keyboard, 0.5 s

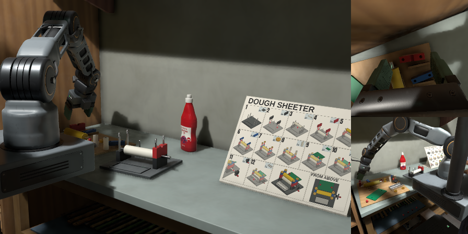R -382 398 1847, -31 87 38, 77 0 64, 77. Base. Camera 483, 0 22 98, 100 0 0

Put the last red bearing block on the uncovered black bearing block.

> a4 f6 w6 j1
